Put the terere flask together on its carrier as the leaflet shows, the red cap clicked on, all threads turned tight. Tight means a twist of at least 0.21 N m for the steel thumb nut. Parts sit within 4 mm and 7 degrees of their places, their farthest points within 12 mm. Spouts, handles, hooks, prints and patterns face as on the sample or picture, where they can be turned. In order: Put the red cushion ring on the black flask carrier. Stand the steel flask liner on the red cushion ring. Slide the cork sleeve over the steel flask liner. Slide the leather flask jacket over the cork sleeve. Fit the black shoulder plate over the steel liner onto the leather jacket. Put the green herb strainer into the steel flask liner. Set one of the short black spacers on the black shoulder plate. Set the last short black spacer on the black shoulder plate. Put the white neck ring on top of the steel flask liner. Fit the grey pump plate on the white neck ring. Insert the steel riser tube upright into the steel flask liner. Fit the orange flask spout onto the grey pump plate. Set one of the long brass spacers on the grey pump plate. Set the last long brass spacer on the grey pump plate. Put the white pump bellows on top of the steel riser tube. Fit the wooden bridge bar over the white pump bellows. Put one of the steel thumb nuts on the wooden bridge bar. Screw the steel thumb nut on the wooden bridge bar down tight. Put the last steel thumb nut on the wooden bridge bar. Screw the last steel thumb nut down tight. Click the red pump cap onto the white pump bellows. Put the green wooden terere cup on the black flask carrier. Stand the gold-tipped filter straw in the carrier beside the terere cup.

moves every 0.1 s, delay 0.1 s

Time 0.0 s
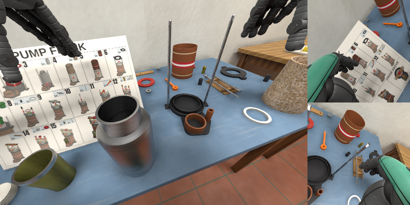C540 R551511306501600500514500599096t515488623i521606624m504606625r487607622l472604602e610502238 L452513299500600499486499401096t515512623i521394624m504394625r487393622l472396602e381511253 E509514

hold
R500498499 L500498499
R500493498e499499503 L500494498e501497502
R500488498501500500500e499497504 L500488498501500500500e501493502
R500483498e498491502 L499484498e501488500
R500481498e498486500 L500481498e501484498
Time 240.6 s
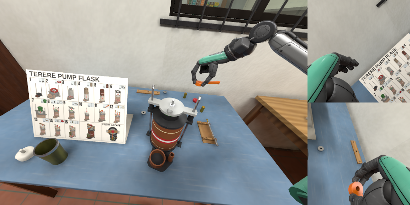C540 R555550352501600501433500575021t515530624i524564625m507566625r490543556l478541551e619535273 L386502278510594533472535410096t515512623i521394624m504394625r487393622l472396602e376538203 E481527

R497458498500533500500
R493464494500533500500
R487472488499534500500
R479481481499534500500
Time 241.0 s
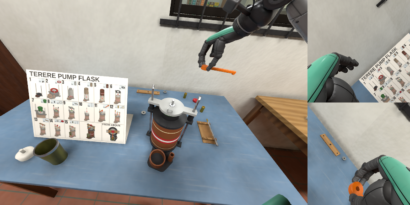C540 R554533351501600501476499597021t515530624i524564625m507566625r490543556l478541551e614532282 L386502278510594534472535410096t515512623i521394624m504394625r487393622l472396602e376538202 E481527

R473489477499532499500e475485526
R473496477499527499500e482472515
R477499479499523499500e489460501 Le500500500
R480500480499520500500e492454493
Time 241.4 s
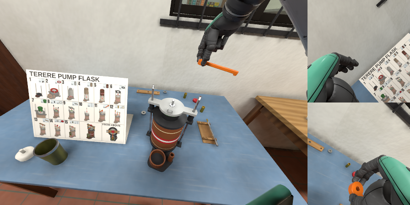C540 R544527342501600501522499598021t515530624i524564625m507566625r490543556l478541551e605526291 L386502278510594533472535410096t515512623i521394624m504394625r487393622l472396602e376538202 E481527

R478500479499522500500e486450492
R473499476500526500500e476442490
R471499473500529499500e467439488
R470499472499532500500e458441486
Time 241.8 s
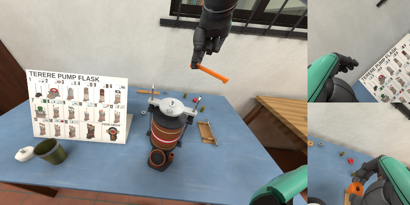C540 R534527333501600500552499585021t515530624i524564625m507566625r490543556l478541551e599504288 L386501278510594533472535410096t515512623i521394624m504394625r487393622l472396602e376538202 E481527

R472503473499534500500e454450487
R478514479500534500500e457466492
R485525487499533500500e465483500
R493536494499531500500e475497509
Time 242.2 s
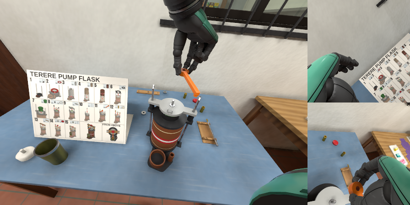C540 R523530323502600499586498551021t515530624i524564625m507566625r490543556l478541551e581484283 L386502278510594534472535410096t515512623i521394624m504394625r487393622l472396602e376538202 E481527

R499540499499525500500e484505513
R501535500499515500500
R501524500500507501500
R501511499
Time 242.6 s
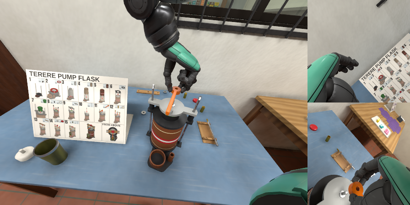C540 R522545321502600497598498518021t515530624i524564625m507566625r490543556l478541551e573484287 L386502278510594533472535410096t515512623i521394624m504394625r487393622l472396602e376538202 E481527

hold
Rt501516495m499490496
hold
hold
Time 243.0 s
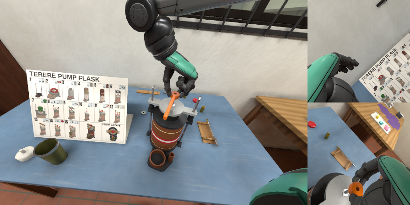C540 R522548321501600498599499516021t515530624i524564625m506566625r490543556l478541551e573485288 L386502278510594534472535410096t515512623i521394624m504394625r487393622l472396602e376538202 E481527

R499505501498497497500
R499510502497495495500
R499512502498496496500
R499511501
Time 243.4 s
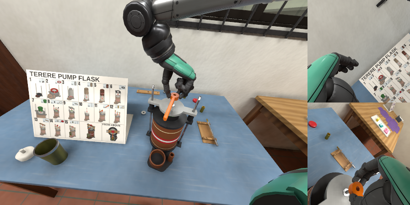C540 R522550321505600496598496520021t515530624i524564625m506566625r490543556l478541551e571486290 L386502278510594534472535410096t515512623i521394624m504394625r487393622l472396602e376538202 E481527

R500507499500499500500
hold
hold
hold
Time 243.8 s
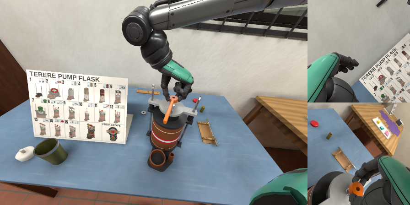C540 R522553321506600495597495522020t516530624i524564625m506566625r490543556l478541551e570486291 L386502278510594534472535410096t515512623i521394624m504394625r487393622l472396602e376538202 E481527

R500504500
R500506500501499501500
R500509500501498501500
R500510500
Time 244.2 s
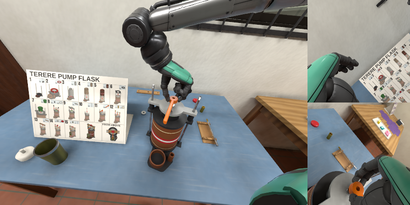C540 R522553321506600496597495522020t515530624i524564625m506566625r490543556l478541551e571487291 L386502278510594534472535410096t515512623i521394624m504394625r487393622l472396602e376538202 E481527

R500511500
R500511500
hold
hold
